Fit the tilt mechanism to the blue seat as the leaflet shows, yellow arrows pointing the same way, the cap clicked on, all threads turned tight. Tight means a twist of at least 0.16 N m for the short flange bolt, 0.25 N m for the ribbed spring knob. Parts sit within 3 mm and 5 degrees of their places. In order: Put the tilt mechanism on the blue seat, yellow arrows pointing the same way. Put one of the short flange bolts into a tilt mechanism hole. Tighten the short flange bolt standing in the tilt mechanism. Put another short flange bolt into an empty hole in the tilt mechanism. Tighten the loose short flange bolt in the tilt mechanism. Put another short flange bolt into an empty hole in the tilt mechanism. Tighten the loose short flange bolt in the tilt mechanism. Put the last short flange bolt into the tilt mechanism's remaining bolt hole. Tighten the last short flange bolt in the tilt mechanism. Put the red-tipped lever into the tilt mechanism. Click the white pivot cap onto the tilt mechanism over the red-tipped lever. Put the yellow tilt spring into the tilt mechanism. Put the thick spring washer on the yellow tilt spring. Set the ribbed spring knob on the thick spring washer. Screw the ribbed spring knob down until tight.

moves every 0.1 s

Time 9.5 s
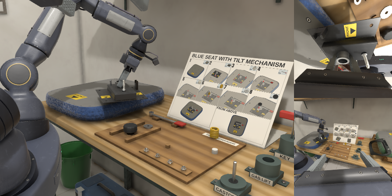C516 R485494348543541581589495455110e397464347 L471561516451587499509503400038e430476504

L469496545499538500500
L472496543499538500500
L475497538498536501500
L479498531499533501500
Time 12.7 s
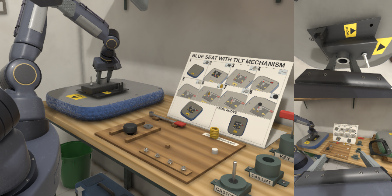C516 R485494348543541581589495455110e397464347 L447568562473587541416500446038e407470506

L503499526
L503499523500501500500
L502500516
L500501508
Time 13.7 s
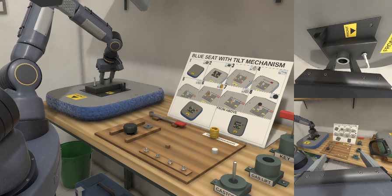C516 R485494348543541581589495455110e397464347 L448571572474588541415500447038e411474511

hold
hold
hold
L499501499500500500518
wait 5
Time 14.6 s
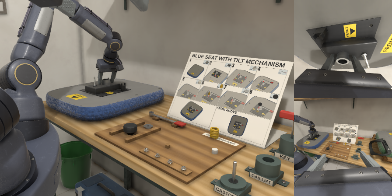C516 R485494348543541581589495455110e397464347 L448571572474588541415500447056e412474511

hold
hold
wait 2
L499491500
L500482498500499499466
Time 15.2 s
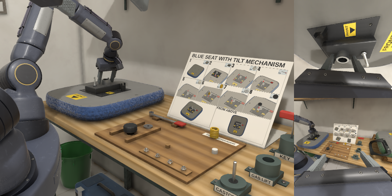C516 R485494348543541581589495455110e397464347 L448569572474588541416500446056e411474511

L503476491501496496500
L507475482502493493500
L514479466502491491500
L519487451503488488500
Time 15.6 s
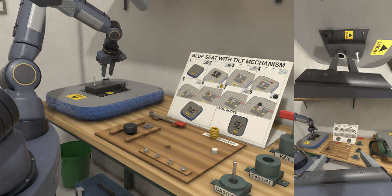C516 R485494348543541581589495455110e397464347 L452560561480589541423511438023e406469505

L522496445504482480500
L524502444505476472500
L525506444504475468500
L526508444502476468500
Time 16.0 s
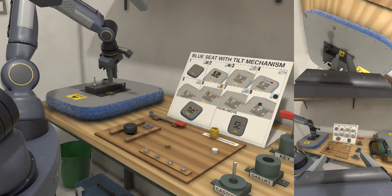C516 R485494348543541581589495455110e397464347 L463561536503590544459541419022e399465497

L527510439497476469500
L526511439492478473500
L526512437488478475500
L525512437486478477500
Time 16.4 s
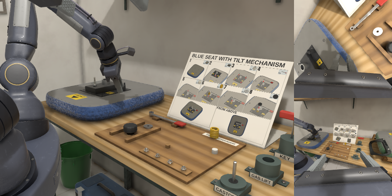C516 R485494348543541581589495455110e397464347 L474566510525589538505538408022e399464495

L525511437484478479500
L525511437481478481500e525504503
L524511438479478484500
L524513436477477487500
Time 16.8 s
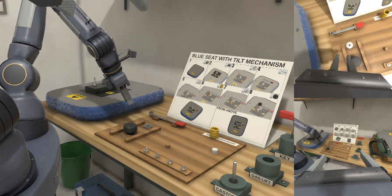C516 R485494348543541581589495455110e397464347 L483570485537589525538510408022e409465496

L522513436476475496500
L519514437475473506500
L516514443478472515500
L512514451484473520500
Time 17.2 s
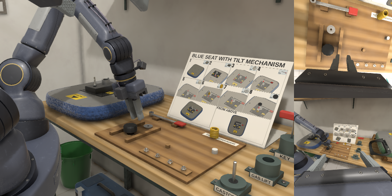C516 R485494348543541581589495455110e397464347 L492577456521598506575488435022e430470492

L509512459490479517500
L509511464495486511500e537519486
L509512469498490507500
L509513470498491505500
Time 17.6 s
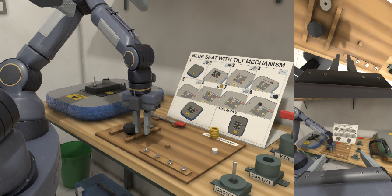C516 R486494348543541581589495455110e397464347 L496582442504600502588497452022e447479486

L507512475498492504500
L505510482499493502500
L503506491
L500501497500498500500
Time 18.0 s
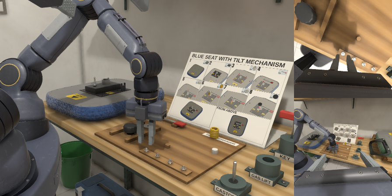C516 R486494348543541581589495455110e397464347 L499586434500600500592500461022e454483479

hold
hold
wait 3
L499499502
hold
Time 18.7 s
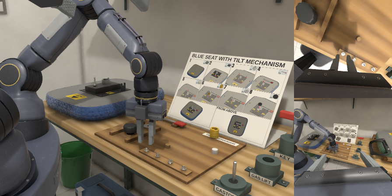C516 R486494348543541581589495455110e397464347 L499586434500600500592500462022e454483480

hold
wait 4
L499506500
L499513501499501499500
L499514501
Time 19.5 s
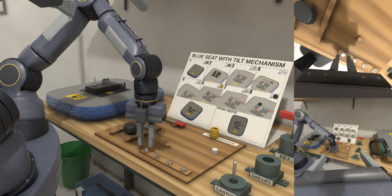C516 R486494348543541581589495455110e397464347 L499589434500600500592500461022e455484479

L499510501500500500500
L499505500
hold
hold
L499499501500500500478
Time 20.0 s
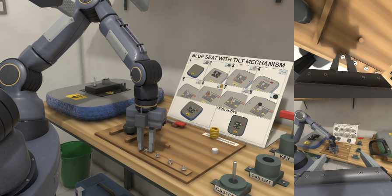C516 R486494348543541581589495455110e397464347 L499592434500600500592500461022e456485479

hold
hold
hold
hold
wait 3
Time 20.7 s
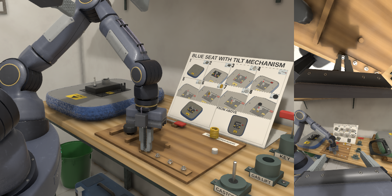C516 R486494348543541581589495455110e397464347 L499592434500600500592500461008e456485479

L498492501
L497484504500498499500
L491482518499492496500e479485515
L485483534498485493500
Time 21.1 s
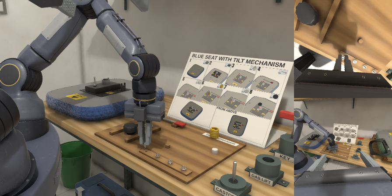C516 R486495348543541581589495455110e397464347 L497587437502600500594498466008e451481482

L481482547497481488500
L479481554497479483500
L479482556498479480500
L479483555499478479500
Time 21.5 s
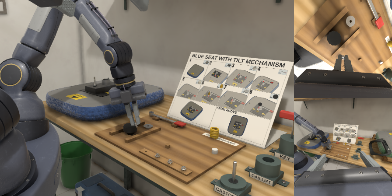C516 R485494348543541581589495455110e397464347 L489579460527596499596473496008e426468490

L478484555500475483500
L475484558500472487500
L474485559499472492500
L472485561498473497500
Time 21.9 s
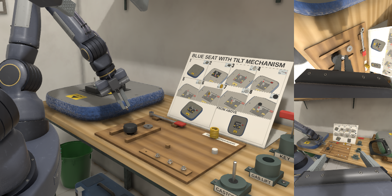C516 R485494348543541581589495455110e397464347 L479573484544589512583455532008e402463491

L471487562498473500500
L471490562497473502500
L469494562493472508500
L468497559488473514500
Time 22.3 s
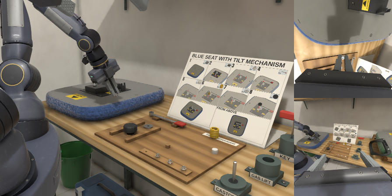C516 R485494348543541581589495455110e397464347 L466568511532592522564462566008e389463492

L468501555484475516500
L468504555483475516500
L471507550485478513500
L476508543489481510500
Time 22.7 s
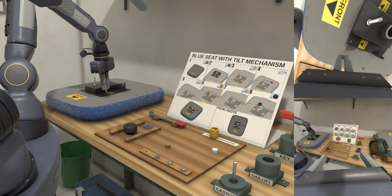C516 R485494348543541581589495455110e397464347 L455569532508599508544489589008e399464496

L483507532494486505500
L489505521497490502500
L494502509
hold
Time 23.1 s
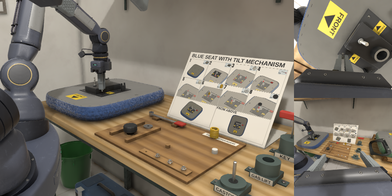C516 R485494348543541581589495455110e397464347 L448572544500600499526501597008e405466499

L500499500501500500500
hold
L500500500
hold
hold
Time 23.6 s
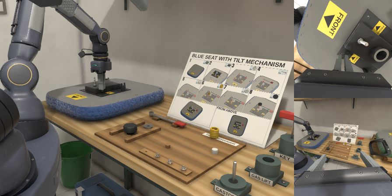C516 R485494348543541581589495455110e397464347 L448572544500600500526500597008e405466499

hold
L500499499
hold
L500500499
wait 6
L499504500
L499509499
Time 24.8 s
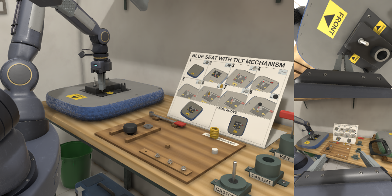C516 R485494348543541581589495455110e397464347 L448573544500600500526500597008e406467500

L499510499
L499509500
L499507500
L499505500500504500500
